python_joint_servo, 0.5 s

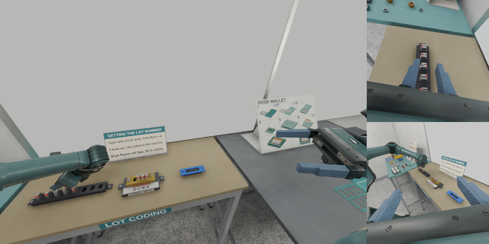R joints -23 46 58 123 -45 82 -50, 301 -329 307, 43 89 -15, 90 -43 3, 110. L joints 87 35 -111 86 -131 107 136, 527 361 84, 13 82 -56, 99 -14 1, 32. Torso joints 366. Base. Camera 118 -20 519, 85 -19 -49, -22 -98 0
right.servo_j([-0.410, 0.811, 1.015, 2.141, -0.778, 1.426, -0.865])
right.gripper.move(0.110)
left.servo_j([1.515, 0.617, -1.941, 1.499, -2.283, 1.871, 2.368])
left.gripper.move(0.032)
torso.move(0.366)
base.move(0.000, 0.000, 0.000)

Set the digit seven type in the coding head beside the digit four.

right.servo_j([-0.410, 0.810, 1.013, 2.140, -0.778, 1.426, -0.867])
left.servo_j([1.502, 0.576, -1.993, 1.321, -2.187, 1.842, 2.415])
torso.move(0.367)
